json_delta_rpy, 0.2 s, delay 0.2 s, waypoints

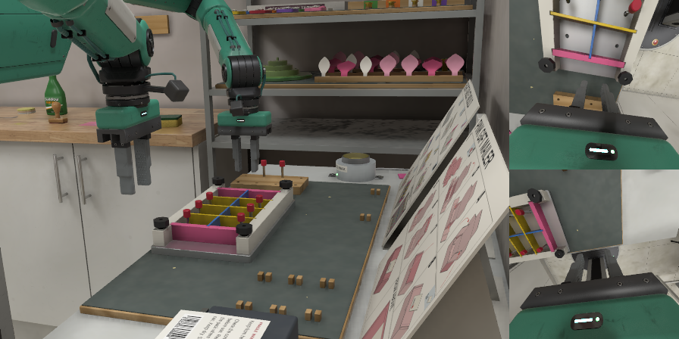R 361 -59 1000, 0 0 -100, 0 -100 0, 40. L 395 361 920, 0 -1 -100, -100 0 0, 27. Base. Camera 800 -798 1231, -31 92 -25, 95 31 -4

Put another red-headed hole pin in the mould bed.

{"right": {"position": {"x": 0.2, "y": -0.4, "z": -0.3}, "rotation": {"roll": 0.0, "pitch": -0.1, "yaw": -0.2}}, "left": {"position": {"x": 23.1, "y": 91.5, "z": 0.0}, "rotation": {"roll": 0.0, "pitch": -0.1, "yaw": 0.1}}, "base": {"forward": 0.0, "left": -0.6, "turn_left": 0.0}}
